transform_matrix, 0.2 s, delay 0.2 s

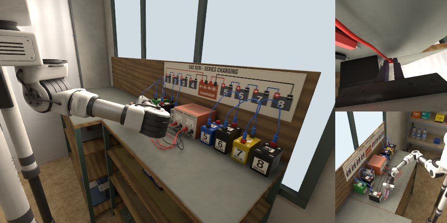R 623 260 35, -7 80 -59, -100 -8 0, 13. Base. Camera 236 -636 410, 59 74 -33, 79 -61 4
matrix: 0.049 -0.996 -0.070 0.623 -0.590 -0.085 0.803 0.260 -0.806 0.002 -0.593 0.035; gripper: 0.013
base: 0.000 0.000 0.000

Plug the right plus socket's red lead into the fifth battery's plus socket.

matrix: 0.137 -0.985 -0.109 0.633 -0.773 -0.175 0.609 0.178 -0.619 0.001 -0.786 0.089; gripper: 0.000
